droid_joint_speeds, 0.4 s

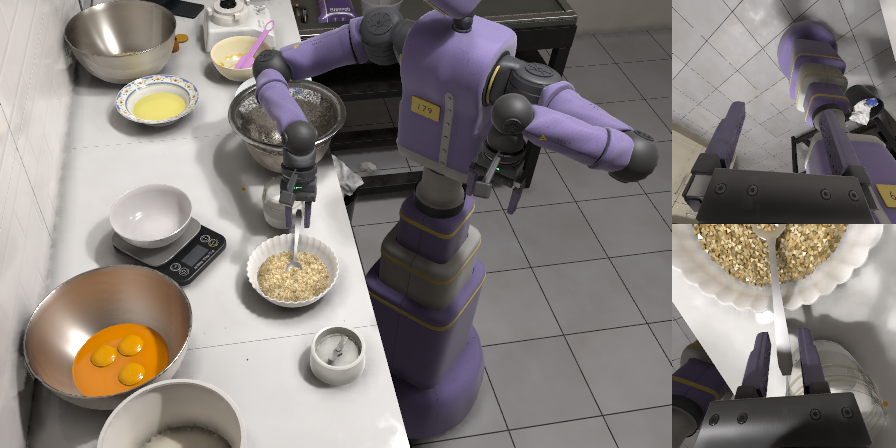R joints 65 53 -73 114 64 -76 28, 369 -138 55, 25 15 -96, 52 -85 0, 25. L joints 104 69 -73 129 110 -108 64, 261 202 228, 0 0 -100, 0 -100 0, 68. Torso joints 391. Camera 1171 482 1081, -58 -39 -71, -57 82 2

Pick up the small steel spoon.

[0.00, 0.00, 0.00, 0.00, 0.00, 0.00, 0.01, 0.74, 0.00, 0.00, 0.00, 0.00, 0.00, 0.00, 0.00, 0.00, 0.000]
